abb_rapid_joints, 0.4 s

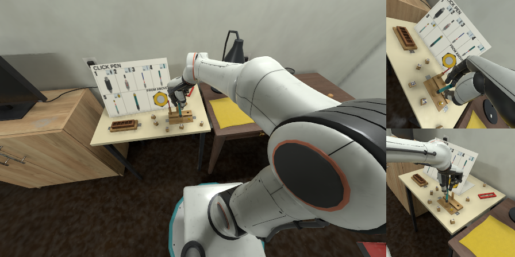R joints -15 -6 115 6 41 -41, 558 187 134, 3 -4 -100, 83 56 1, 19, tips 21 47 176, 34 87 178, 9 87 178, -14 57 94, -30 55 85. Torso joints 305. Base. Camera 16 151 605, 62 -5 -78, -7 -100 0
MoveAbsJ [-14.8,-6.0,114.9,5.6,41.2,-40.9], vmax, fine, tool0;
g_MoveTo 18.7;
Set_thumb [21.5,46.6,176.2];
Set_index [33.5,86.6,177.7];
Set_middle [8.7,86.7,177.9];
Set_ring [-13.8,57.3,94.1];
Set_little [-30.5,55.3,84.6];
Set_torso [305.0];
Set_base [0.0,0.0,0.0];

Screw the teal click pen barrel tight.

MoveAbsJ [-8.5,0.4,107.8,19.2,58.3,-82.6], vmax, fine, tool0;
g_MoveTo 18.9;
Set_middle [8.7,87.0,178.0];
Set_ring [-13.8,57.4,94.2];
Set_little [-30.4,55.4,84.1];
Set_base [0.2,0.0,0.0];
